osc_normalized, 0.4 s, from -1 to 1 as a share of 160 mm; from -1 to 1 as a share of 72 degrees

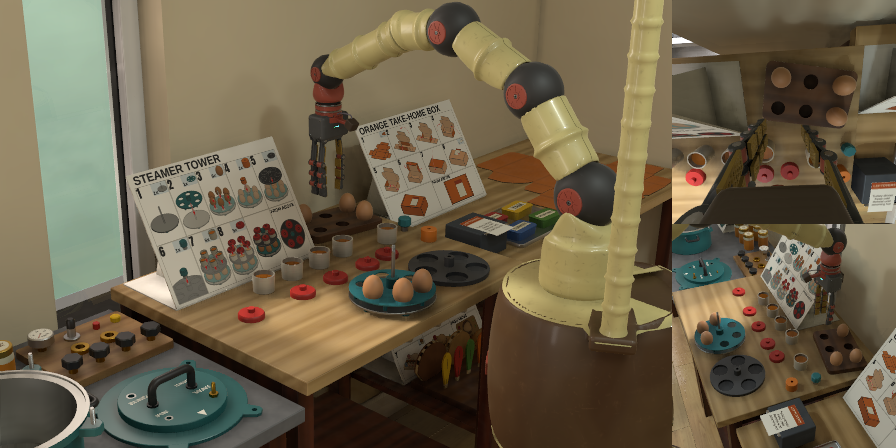R 642 -418 141, -1 0 -100, -50 -87 0, 55. Base. Camera 75 1824 928, 22 -91 -36, -97 -24 0

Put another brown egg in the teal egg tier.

[0.395, -0.231, -0.074, 0.000, 0.000, 0.000, 0.17, 0.000, 0.000, 0.000]
